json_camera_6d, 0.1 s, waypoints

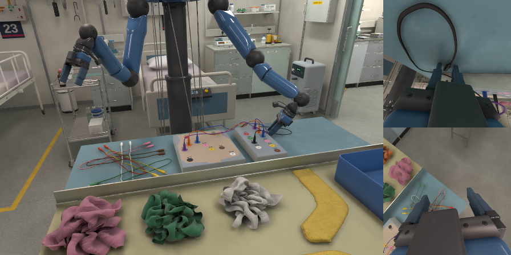R -509 -197 1083, -28 95 -12, -86 -19 47, 94. L 423 19 1368, -53 71 46, -21 42 -89, 27. Base. Camera 630, -3 -91 -42
{"right": {"position": [-0.509, -0.197, 1.083], "rotation": [-0.426, -0.240, -0.872, -0.860, -0.192, 0.473], "gripper": 0.094}, "left": {"position": [0.423, 0.019, 1.368], "rotation": [0.820, 0.567, 0.077, -0.206, 0.417, -0.885], "gripper": 0.027}, "base": [0.000, 0.000, 0.000]}

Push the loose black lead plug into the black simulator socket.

{"right": {"position": [-0.509, -0.196, 1.083], "rotation": [-0.426, -0.238, -0.873, -0.860, -0.193, 0.473], "gripper": 0.094}, "left": {"position": [0.423, 0.019, 1.369], "rotation": [0.821, 0.566, 0.075, -0.206, 0.417, -0.885], "gripper": 0.000}, "base": [0.000, 0.000, 0.000]}
